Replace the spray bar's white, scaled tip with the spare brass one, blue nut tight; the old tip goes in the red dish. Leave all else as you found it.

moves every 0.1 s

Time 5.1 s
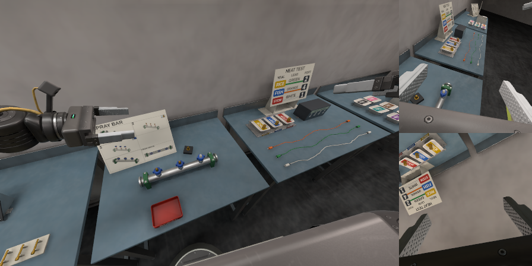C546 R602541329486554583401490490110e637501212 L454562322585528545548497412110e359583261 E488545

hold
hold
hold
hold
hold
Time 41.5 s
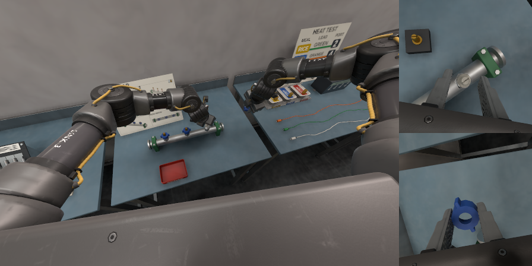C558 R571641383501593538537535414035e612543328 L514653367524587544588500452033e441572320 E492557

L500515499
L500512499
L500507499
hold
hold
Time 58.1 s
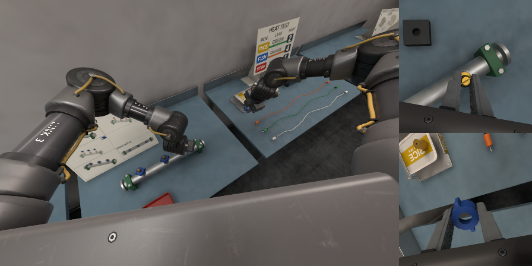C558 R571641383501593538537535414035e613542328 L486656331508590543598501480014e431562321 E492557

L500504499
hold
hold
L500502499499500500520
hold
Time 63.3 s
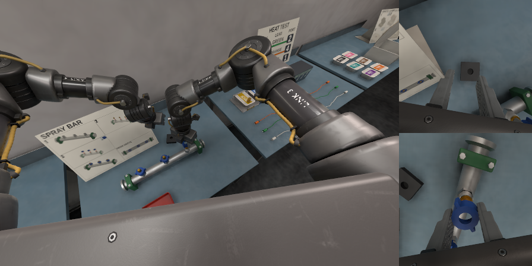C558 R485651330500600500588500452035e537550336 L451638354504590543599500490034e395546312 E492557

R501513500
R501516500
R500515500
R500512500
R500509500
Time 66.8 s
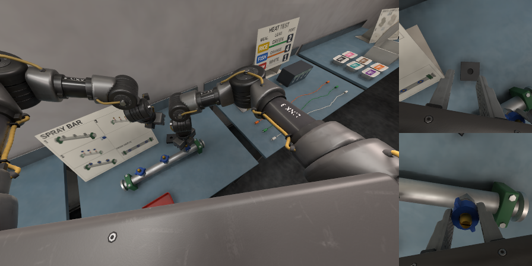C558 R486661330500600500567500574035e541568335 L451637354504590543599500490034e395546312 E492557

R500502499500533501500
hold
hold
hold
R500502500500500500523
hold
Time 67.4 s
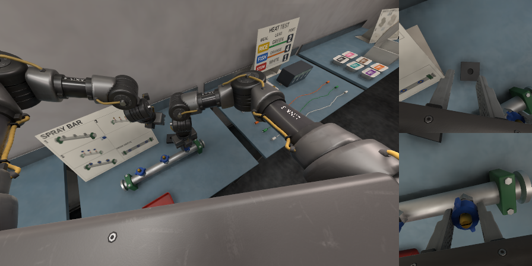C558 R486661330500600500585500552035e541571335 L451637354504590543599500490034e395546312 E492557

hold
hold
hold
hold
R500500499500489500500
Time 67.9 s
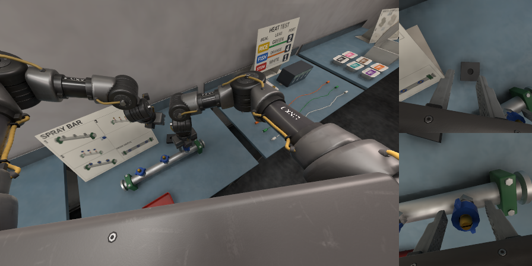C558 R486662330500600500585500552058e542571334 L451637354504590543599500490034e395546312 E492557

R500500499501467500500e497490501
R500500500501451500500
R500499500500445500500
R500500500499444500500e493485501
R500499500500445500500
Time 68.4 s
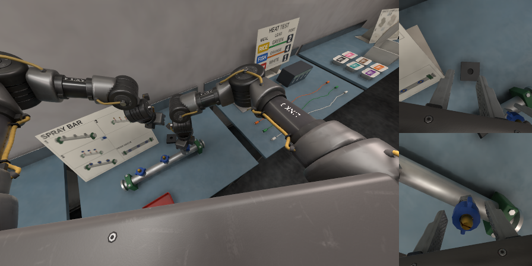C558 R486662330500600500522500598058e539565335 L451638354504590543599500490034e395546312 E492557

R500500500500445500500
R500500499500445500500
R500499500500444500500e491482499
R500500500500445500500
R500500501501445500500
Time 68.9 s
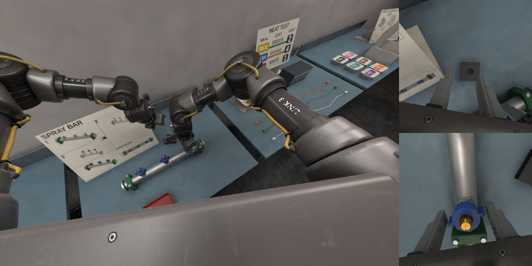C558 R485663330500600500430500571058e535558335 L451638354504590543599500490034e395546312 E492557

R500500500500444500500e496492499
R500499499500444500500
R500500500500445500500e499500500
R500499500500445500500e501500500
R501500500500445500500e501502501
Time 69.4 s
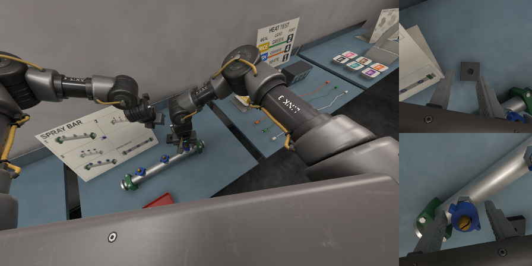C558 R485662330500600500402500478058e534555334 L451638354504590543599500490034e395546312 E492557

R501500500500444500500e501501500 Le501499500
R500501500500444500500
R500499500500444500500e498499500
R500500499500445500500e501501500
R500500499500445500500e502501500
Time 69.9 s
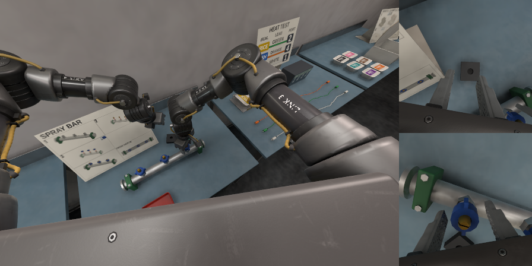C558 R486661330500600500466500406058e534554334 L451637354504590543599500490034e395545312 E492557

R500500501500445500500e501502500
R500500500500444500500e500500500
R500500500500444500500e501500500
R500500500500444500500e501500500
R500500500500445500500e501500500
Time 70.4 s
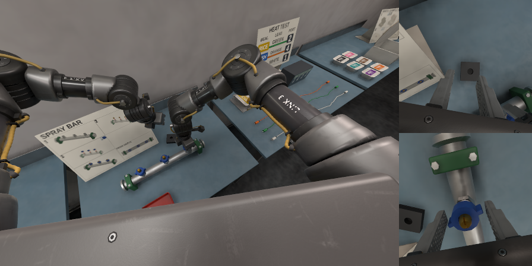C558 R485662330500600500561500421058e534554334 L451637354504590543599500490034e395545312 E492557

R501500499500445500500
R500499500500445500500
R500499500500453500500
R500498500500467500500
R500498500500481500500
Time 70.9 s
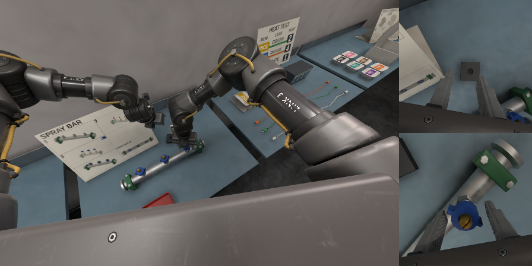C558 R486661330500600500600500495058e531549333 L451637354504590543599500490034e395545312 E492557

R500499500500492500500
R500500499
hold
R500500499500500500460
R500500500500500500460
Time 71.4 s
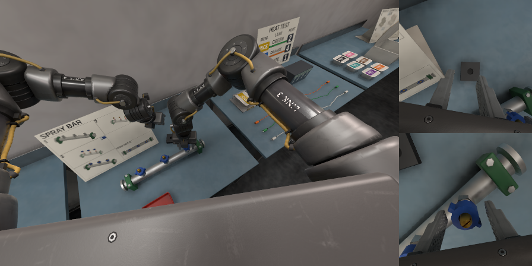C558 R485661330500600500600500503058e530549333 L451637354504590543599500490034e395545312 E492557

R500500500500500500460
hold
R500500500500500500460
R500500500500500500490
R500500500500505500490
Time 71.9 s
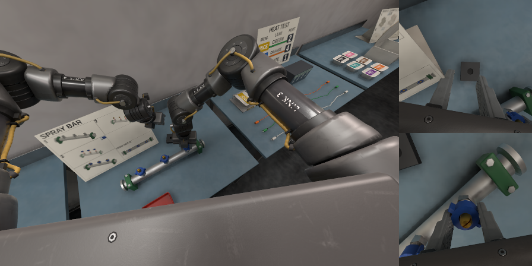C558 R485661330500600500600500502035e530549333 L451637354504590543599500490034e395545312 E492557

R500501500500512500490
R500501500500525500500
R500501500500541500500
R500501500500551500500
R500501500500555501500
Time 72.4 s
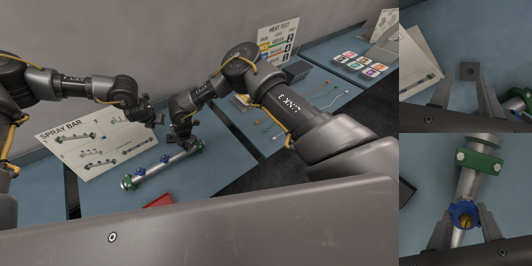C558 R485661330500600500581500442035e533553334 L451637354504590543599500490034e395545312 E492557

R500501500500556501500
R501501499500556500500
R501501499500556500500
R501500499500556501500
R501500499500556501500
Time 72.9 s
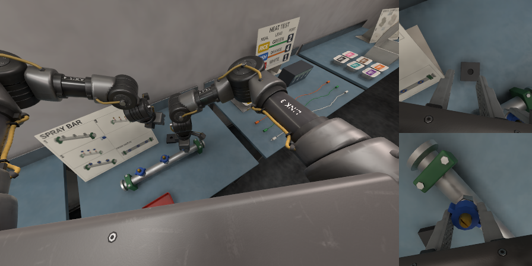C558 R486661330500600500494500400035e538561335 L451637354504590543599500490034e395545312 E492557

R501500499500555500500
R501500499500556500500
R501500499500556500500e505511499
R501500499500556500500e502502500
R501500498500555500500
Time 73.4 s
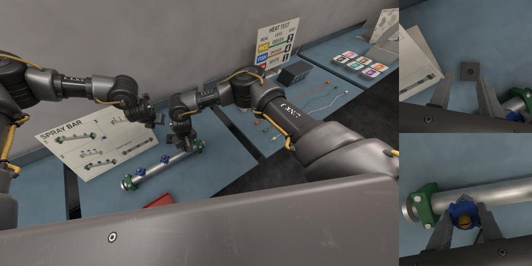C558 R485661330500600500413500451035e540567335 L451637354504590543599500490034e395545312 E492557

R501500498500555500500e500500500
R500500498500556500500
R500500498500555500500e500497500
R500500498500556500500
R500500498500556500500e500499500
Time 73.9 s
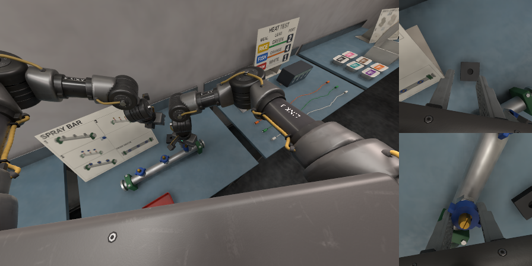C558 R486662330500600500412500548035e540568335 L451638354504590543599500490034e395545312 E492557

R500500498500555501500e500497501
R500500498500555500500e498497500
R500500498500556500500e500500500
R499500499500555501500e500500500
R499500499500555500500e501499500
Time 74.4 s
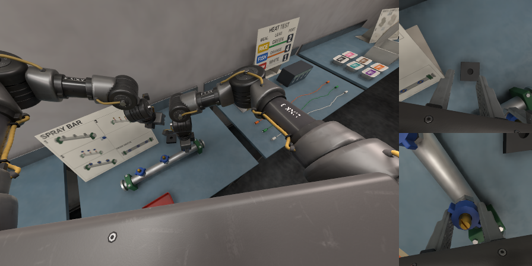C558 R486662330500600500493500600035e540568335 L451638354504590543599500490034e395546312 E492557

R499500499500556500500e501499500
R499499499500556500500e501501500
R499499499500555500500e501501500
R499499499500555500500
R500499499500543500500
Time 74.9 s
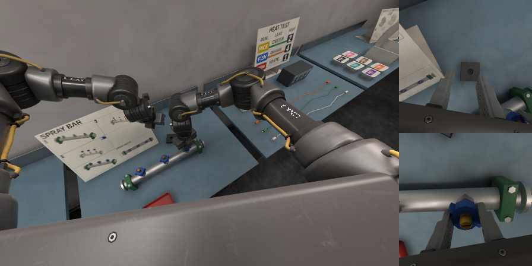C558 R486662330500600500579500561035e541569335 L451637354504590543599500490034e395545312 E492557

R500499500500522500500
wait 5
R500498500
hold
hold
R500498500500500500523
hold
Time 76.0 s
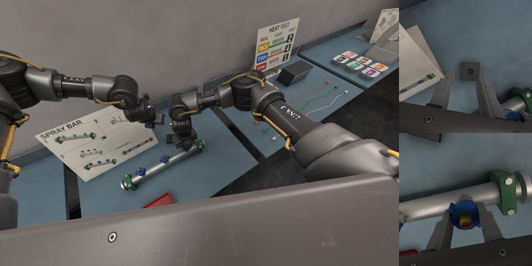C558 R486662330500600500586500552035e541570334 L451637354504590543599500490034e395545312 E492557

hold
hold
hold
hold
R500500499500488500500e500493501
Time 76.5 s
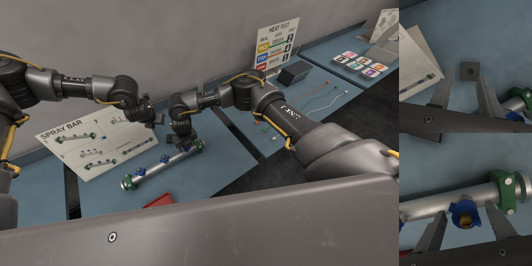C558 R486661330500600500586500552058e541570335 L451637354504590543599500490034e395545312 E492557

R500500499500466500500
R500500500500449500500
R500500500500444500500
R500500500500443500500e495482501
R500500500500442500500
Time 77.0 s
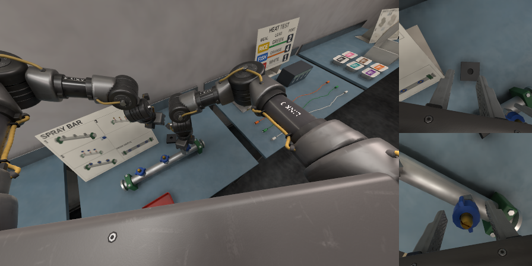C558 R485661330500600500519500598058e539563335 L451637354504590543599500490034e395545312 E492557

R500499500500443500500
R500499499500443500500
R500500500500443500500e492482498
R500500500500443500500
R500499500500443500500
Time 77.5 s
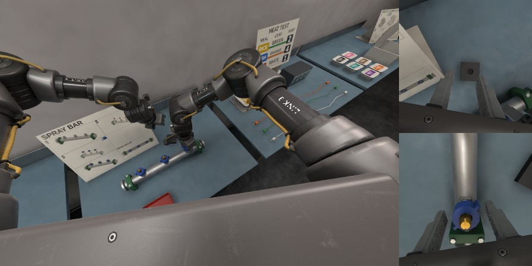C558 R485663330500600500425500566058e534556334 L451639354504590543599500490034e395546312 E492557

R501500499500443500500e498496500
R500499500500443500500e501502501
R500500500500442500500
R501500501500442500500e500498500 Le500500501
R501500500500442500500e502504501
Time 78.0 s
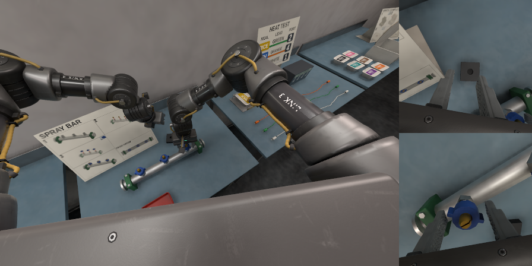C558 R486661330500600500405500469058e533552334 L451637354504590543599500490034e395545312 E492557

R500500499500442500500
R500500500500443500500e500501500
R500499500500443500500e502500500
R500500500500443500500e501501500
R500500500500443500500e501501500
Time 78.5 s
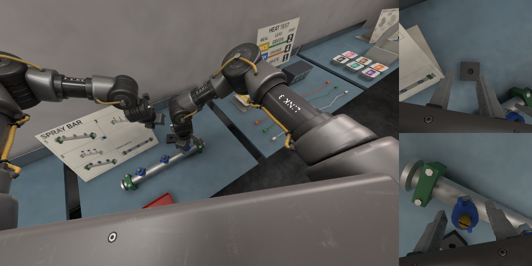C558 R486662330500600500478500402058e533554334 L451638354504590543599500490034e395546312 E492557

R500500500500442500500
R501501499500451500500e501500500
R500500500500466500500e502504501
R500501500500481500500 Le501497500
R500500500500492500500
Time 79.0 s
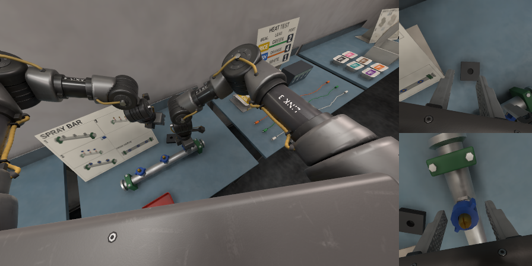C558 R486661330500600500550500413058e534554334 L451637354504590543599500490034e395545312 E492557

hold
hold
R500500500500500500460
R500500500500500500460
R500500500500500500460
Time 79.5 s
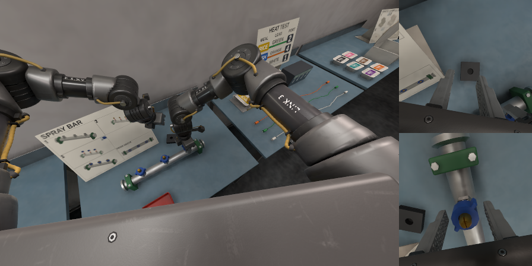C558 R486662330500600500552500414047e533554334 L451638354504590543599500490034e396545312 E492557

R500500500500500500460
R500500499500500500460
R501500499
R501500499500504500500
R501500499500512500500
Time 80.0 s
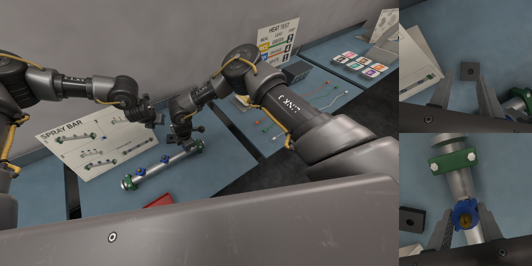C558 R486662330500600500548500412035e534554334 L451638354504590543599500490034e396545312 E492557

R501500499500526500500
R501500499500542500500
R501500499500553500500
R501500499500557501500
R501500499500559501500
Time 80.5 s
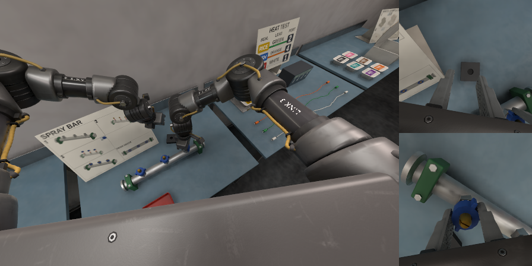C558 R486662330500600500469500405035e537560335 L451638354504590543599500490034e396545312 E492557

R501500499500559500500
R501500499500558500500
R501500499500558500500
R501500499500558500500e504510499
R501500499500558500500e501502500
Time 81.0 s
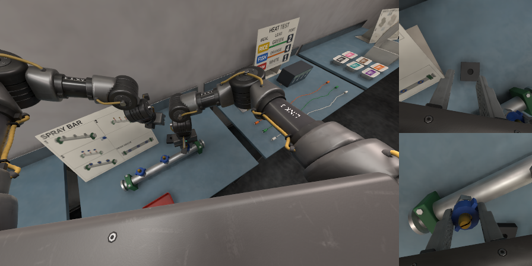C558 R486662330500600500402500479035e540568335 L451638354504590543599500490034e396545312 E492557

R500500499500558500500e500500500
R500500499500558500500e501501500
R500500499500557500500e500498500
R500500499500557501500e500501500
R500500499500557501500e501498501
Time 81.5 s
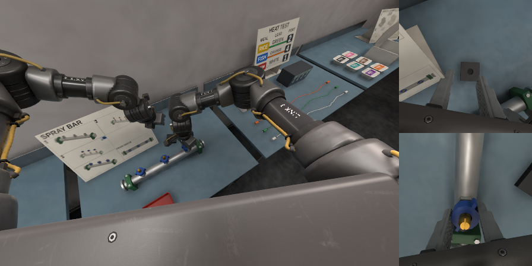C558 R486662330500600500433500574035e540568335 L451638354504590543599500490034e395545312 E492557

R500500499500558501500
R500500499500557501500e500502500
R500500499500558501500e500500500
R500500499500558500500e499497500
R500499499500558500500e501502500
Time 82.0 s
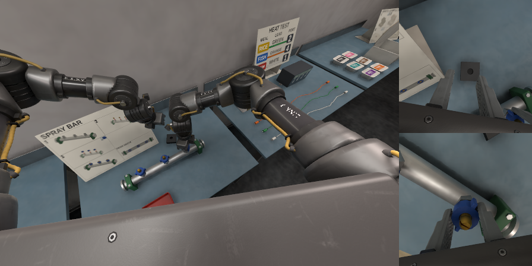C558 R485662330500600500530500595035e540568335 L451638354504590543599500490034e395545312 E492557

R500499499500557500500e500501500
R500499499500557500500e502502500
R500499499500545500500
R500499499500523500500
R500499499500506500500
